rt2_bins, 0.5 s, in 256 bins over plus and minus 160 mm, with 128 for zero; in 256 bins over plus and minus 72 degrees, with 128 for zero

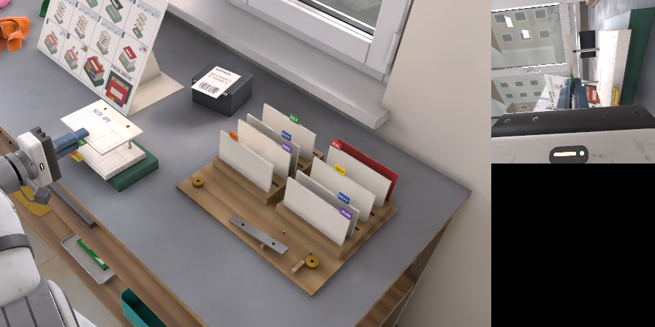R 460 378 108, 99 -17 0, 0 0 -100, 4. Camera -30 -309 826, 62 36 -70, 56 -83 6

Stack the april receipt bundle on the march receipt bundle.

0 128 128 120 128 128 128 255
